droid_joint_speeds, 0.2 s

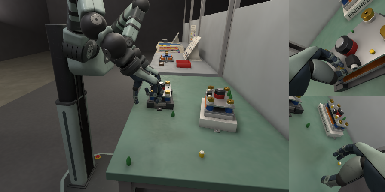R joints 164 16 -54 127 -42 -15 -59, 373 -390 1017, 0 0 -100, 94 34 0, 53, tips 13 7 105, 20 71 106, 5 72 106, -8 34 55. L joints 134 -15 60 133 69 7 66, 367 37 930, 3 4 -100, -96 -28 -4, 9, tips 17 -30 103, 20 -48 104, 6 -56 105, -8 -36 47. Torso joints 724. Base. Camera 429 -935 1248, -11 92 -37, 99 12 1

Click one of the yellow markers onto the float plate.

[0.00, 0.01, 0.00, -0.01, 0.00, 0.00, 0.00, 0.34, 0.000, 0.000, 0.000, 0.000, 0.000, 0.000, 0.000, 0.000, 0.000, 0.000, 0.000, 0.000, 0.00, -0.01, 0.00, -0.01, 0.00, -0.01, 0.00, 0.67, -0.011, 0.015, 0.002, -0.004, -0.035, 0.005, 0.000, 0.008, 0.001, 0.000, 0.006, 0.026, 0.000, 0.000, 0.000, 0.00]
